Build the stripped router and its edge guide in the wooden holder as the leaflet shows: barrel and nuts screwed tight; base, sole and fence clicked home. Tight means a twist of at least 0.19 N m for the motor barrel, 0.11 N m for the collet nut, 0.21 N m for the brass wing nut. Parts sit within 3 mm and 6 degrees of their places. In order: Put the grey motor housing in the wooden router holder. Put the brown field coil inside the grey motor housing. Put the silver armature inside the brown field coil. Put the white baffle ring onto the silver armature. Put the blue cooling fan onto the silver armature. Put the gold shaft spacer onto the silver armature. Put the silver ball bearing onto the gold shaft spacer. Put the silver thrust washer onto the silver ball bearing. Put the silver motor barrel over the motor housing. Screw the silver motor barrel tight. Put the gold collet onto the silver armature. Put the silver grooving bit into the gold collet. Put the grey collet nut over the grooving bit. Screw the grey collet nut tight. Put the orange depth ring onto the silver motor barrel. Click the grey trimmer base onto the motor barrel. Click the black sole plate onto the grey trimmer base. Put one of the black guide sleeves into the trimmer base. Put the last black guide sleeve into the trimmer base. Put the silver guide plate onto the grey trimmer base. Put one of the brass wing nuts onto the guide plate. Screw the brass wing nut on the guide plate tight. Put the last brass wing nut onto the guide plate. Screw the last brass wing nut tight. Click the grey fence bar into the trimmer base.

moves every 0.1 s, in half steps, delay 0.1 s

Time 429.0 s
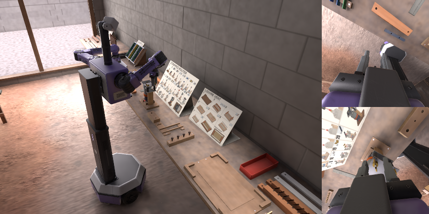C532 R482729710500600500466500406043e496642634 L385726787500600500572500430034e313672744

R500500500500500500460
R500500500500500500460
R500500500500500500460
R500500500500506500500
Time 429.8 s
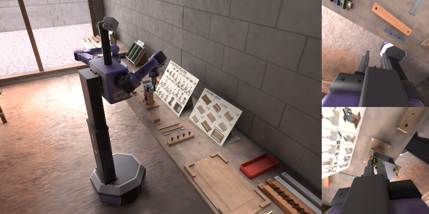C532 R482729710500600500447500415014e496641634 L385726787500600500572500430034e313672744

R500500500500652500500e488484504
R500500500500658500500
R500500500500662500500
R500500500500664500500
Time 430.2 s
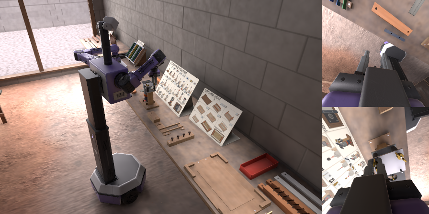C532 R482729710500600500405500469014e494639635 L385726787500600500572500430034e313671744

R500500500500664500500e481482507
R500500500500664500500
R500500500498664500500
R500500500498660500500
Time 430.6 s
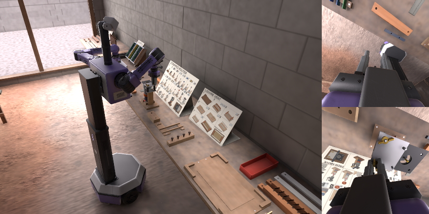C532 R482729710500600500416500555014e492636635 L385726787500600500572500430034e313672744

R500500500498642500500e477482509
R502500500500618500500
R502500500500590500500
R500500500500568500500
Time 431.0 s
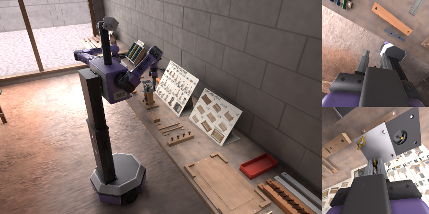C532 R482729710500600500487500599014e488634636 L385726787500600500572500430034e313672744

R502500500498554500500
R502500502500548500500
R502500502500546500500
R500500500500544500500
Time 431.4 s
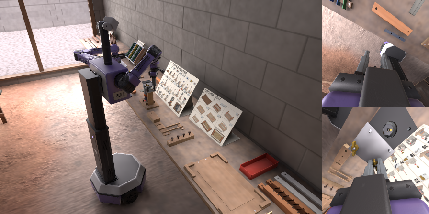C532 R482729710500600500518500598014e487632637 L385726787500600500572500430034e313672744

R500500500500544500500
R500500500500544500500
R502500500500544500500
R502500502500542500500e485490506
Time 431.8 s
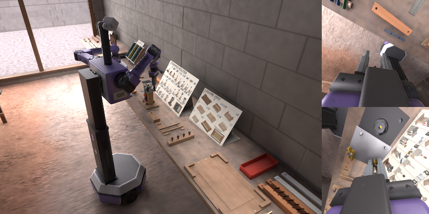C532 R482729710500600500541500591014e486632637 L385726787500600500572500430034e313672744

R502500502500536500500
R500500502500528500500
R500500500500520500500
R500500500500516500500
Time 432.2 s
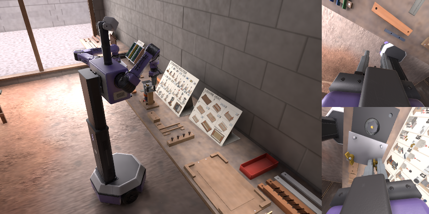C532 R482729710500600500557500582014e484630638 L385726787500600500572500430034e313672744

R502500500500514500500
R502500500500516500500
R502500500500524500500
R500500500500534500500
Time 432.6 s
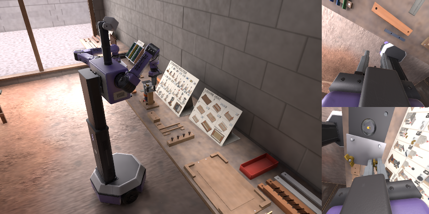C532 R482729710500600500563500578014e483630638 L385726787500600500572500430034e313672744

R500500500500540500500
R500500500500542500500
R502500500500536500500
R502500500500526500500
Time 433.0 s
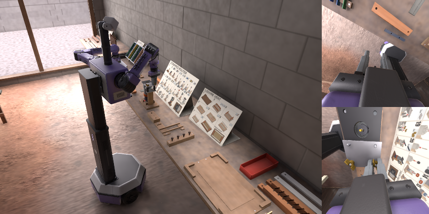C532 R482729710500600500576500565013e482629639 L385726787500600500572500430034e313672744

R502500500500520500500
R502500500500516500500
R502500500500516500500
R502500500498518500500
